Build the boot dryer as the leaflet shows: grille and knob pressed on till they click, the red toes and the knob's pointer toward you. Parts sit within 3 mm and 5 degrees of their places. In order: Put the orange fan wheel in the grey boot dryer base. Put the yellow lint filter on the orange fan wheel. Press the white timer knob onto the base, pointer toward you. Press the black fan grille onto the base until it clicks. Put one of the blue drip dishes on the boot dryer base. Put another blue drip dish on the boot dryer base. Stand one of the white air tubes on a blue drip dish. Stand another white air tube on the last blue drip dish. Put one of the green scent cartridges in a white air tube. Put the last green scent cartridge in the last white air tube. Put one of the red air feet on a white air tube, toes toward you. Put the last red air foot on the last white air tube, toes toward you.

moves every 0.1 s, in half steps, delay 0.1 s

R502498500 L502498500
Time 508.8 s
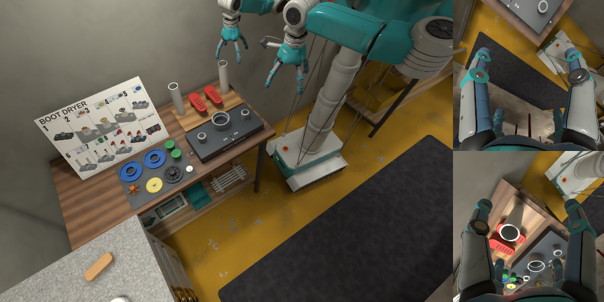C558 R501666488500600500541500409126t500427623i572500623m500572623r428500623e552636534 L548635405500600500459500591126t500573623i573500623m500427623r427500623e606580363

B500500502
R502496500 B501500509
B502500519
L502496500 B503501529
B505502536
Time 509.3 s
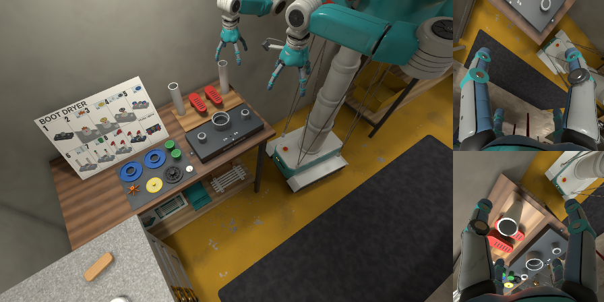C558 R501666485500600500544500410126t500427623i572500623m500572623r428500623e550636532 L549635403500600500457500590126t500573623i573500623m500427623r427500623e609581362

R502498499 L504496499 B506503543
B506504549
B507506555
L502498501 B508508559
B509511559
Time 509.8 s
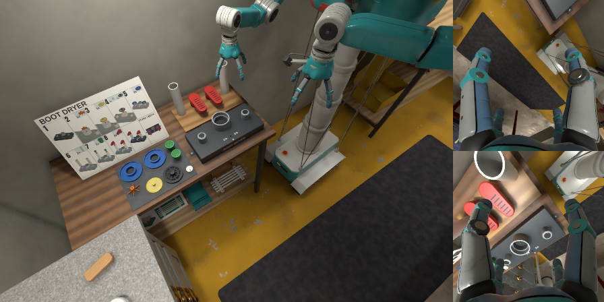C558 R500666456500600500562500421126t500427623i572500623m500572623r428500623e539636515 L566635387500600500438500579126t500573623i573500623m500427623r427500623e629580359

R500498500 B510513562
L501498498 B510515563
R501498498 B510518564
B511521564
B512524559
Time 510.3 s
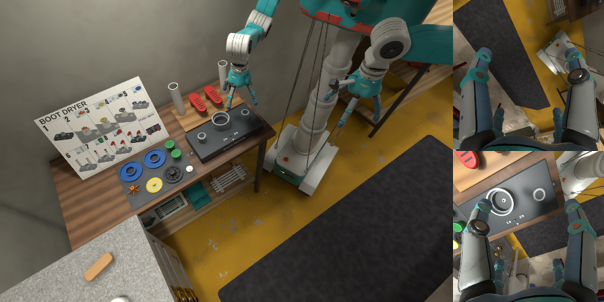C558 R510666416500600500583500444126t500427623i572500623m500572623r428500623e529636485 L593635370500600500418500557126t500573623i573500623m500427623r427500623e661580362

B514526556
B514529555
B514531552
B514533547
B513535542
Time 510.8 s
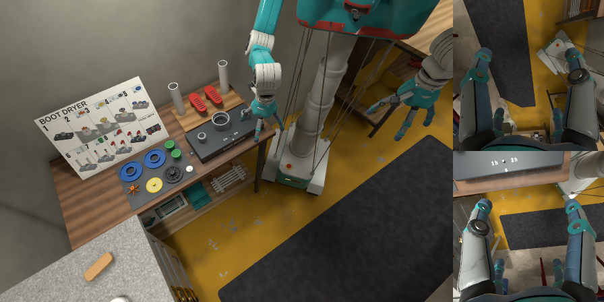C558 R529666381500600500595500469126t500427623i572500623m500572623r428500623e528636452 L622635360500600500405500531126t500573623i573500623m500427623r427500623e690581373

B511537537
B510539530
B509541522
B507543515
B505544507
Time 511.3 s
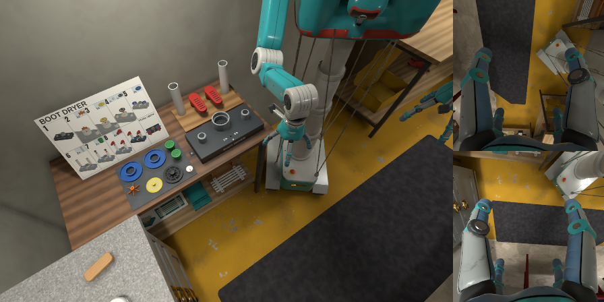C558 R547666359500600500599500489126t500427623i572500623m500572623r428500623e533636428 L642635357500600500401500512126t500573623i573500623m500427623r427500623e707580385

R499496504 B504546498
B502546491
L497496505 B501547486
L497496503 B505546491
B512546491
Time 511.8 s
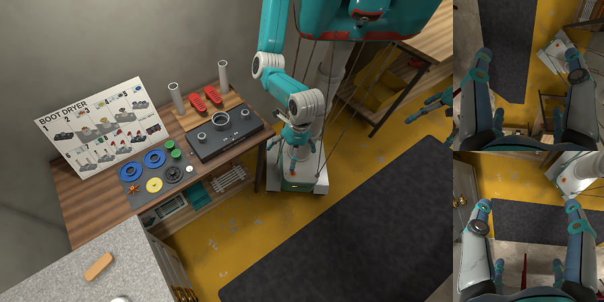C558 R549666356500600500600500490126t500427623i572500623m500572623r428500623e534636423 L644635356500600500400500510126t500573623i573500623m500427623r427500623e710581385

B520546475
R498502494 B528545466
B535543457
R497498503 L497496503 B540542451
B546539448
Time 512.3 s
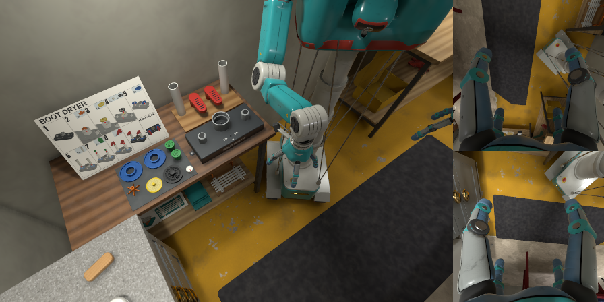C558 R547666341500600500599500490126t500427623i572500623m500572623r428500623e533636410 L642635340500600500401500511126t500573623i573500623m500427623r427500623e709580372

B552537445
B557535442
R497500497 B561532439
B565530438
L499498503 B568527438
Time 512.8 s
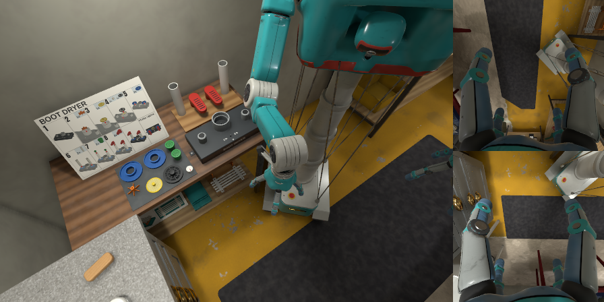C558 R531666319500600500598500479126t500427623i572500623m500572623r428500623e525636390 L626635308500600500402500521126t500573623i573500623m500427623r427500623e696580334

B570524433
B571523430
B572523430
L502498499 B572521428
R509498499 B571519430
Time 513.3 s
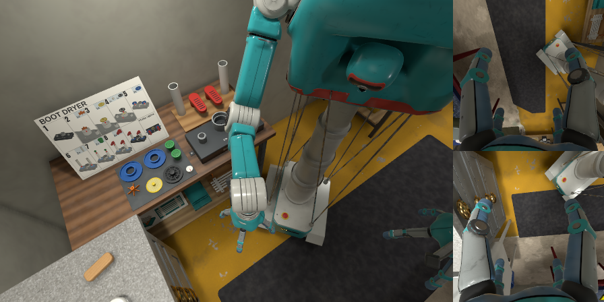C558 R506666295500600500595500467126t500427623i572500623m500572623r428500623e511636364 L598634272501600500406501533126t500573623i573500623m500427623r427500623e674581289

B567516438
B564514442
B560511444
B555509446
B550507449
